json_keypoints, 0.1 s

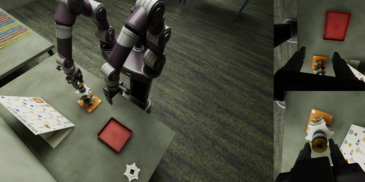R 390 -164 263, 0 0 -100, 90 45 0, 49. L 354 130 353, 1 0 -100, 100 -7 1, 71. Base. Camera 585 408 1001, -45 -27 -85, -57 82 4
{"right": {"points": [389.8, -164.7, 382.7, 358.6, -179.6, 262.6, 420.7, -148.8, 262.7]}, "left": {"points": [353.0, 130.8, 472.7, 399.1, 127.2, 353.0, 308.3, 133.4, 352.5]}, "base": [0.0, 0.0, 0.000]}

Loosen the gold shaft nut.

{"right": {"points": [390.1, -164.4, 381.8, 354.8, -163.7, 262.0, 424.1, -165.6, 261.6]}, "left": {"points": [353.7, 131.4, 473.0, 393.4, 107.9, 353.2, 314.6, 153.3, 352.7]}}
